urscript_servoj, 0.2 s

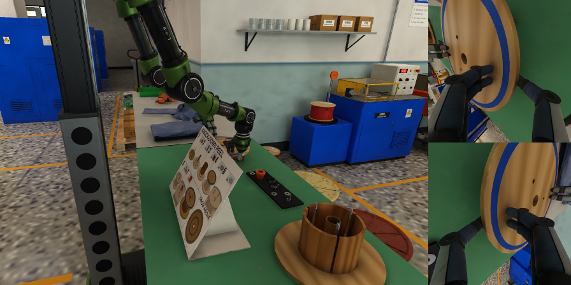R joints -21 17 53 0 -70 -72, 505 36 870, -4 65 -76, -4 76 65, 30, tips 0 -28 145, 12 18 146, -12 19 146. L joints 21 12 61 0 -73 -107, 489 283 869, 4 -65 -76, -5 76 -65, 31, tips 0 29 145, 12 -19 146, -12 -19 146. Torso joints 843. Base. Camera -3 -1047 1385, 33 87 -36, 94 -35 1
servoj([-0.3690, 0.3038, 0.9202, 0.0074, -1.2188, -1.2640]) # right
rq_move(195) # right
set_thumb([0.000, -0.028, 0.145]) # right
set_index([0.012, 0.018, 0.146]) # right
set_middle([-0.012, 0.019, 0.146]) # right
servoj([0.3637, 0.2030, 1.0631, 0.0087, -1.2668, -1.8743]) # left
rq_move(193) # left
set_thumb([0.000, 0.029, 0.145]) # left
set_index([0.012, -0.019, 0.146]) # left
set_middle([-0.012, -0.019, 0.146]) # left
set_torso([0.843])
set_base([0.000, 0.000, 0.0000])

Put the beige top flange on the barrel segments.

servoj([-0.3088, 0.2567, 1.1650, -0.0007, -1.4207, -1.3220]) # right
rq_move(225) # right
set_thumb([0.000, -0.015, 0.141]) # right
set_index([0.012, 0.010, 0.143]) # right
set_middle([-0.012, 0.010, 0.143]) # right
servoj([0.2944, 0.1646, 1.2907, 0.0010, -1.4552, -1.8044]) # left
rq_move(223) # left
set_thumb([0.000, 0.018, 0.142]) # left
set_index([0.012, -0.012, 0.144]) # left
set_middle([-0.012, -0.012, 0.144]) # left
